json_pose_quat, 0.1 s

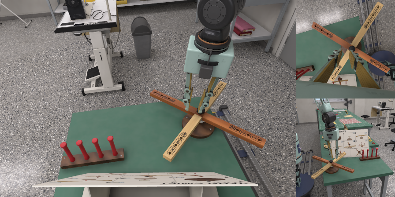R 518 -497 136, 5 -7 -100, -93 37 -7, 33. Camera 718 -30 623, -5 -73 -68, -99 12 -5
{"arm": {"position": [0.518, -0.497, 0.136], "rotation": [0.001, -0.562, 0.826, -0.043], "gripper": 0.033}}

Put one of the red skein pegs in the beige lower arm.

{"arm": {"position": [0.542, -0.491, 0.138], "rotation": [0.001, -0.624, 0.778, -0.073]}}
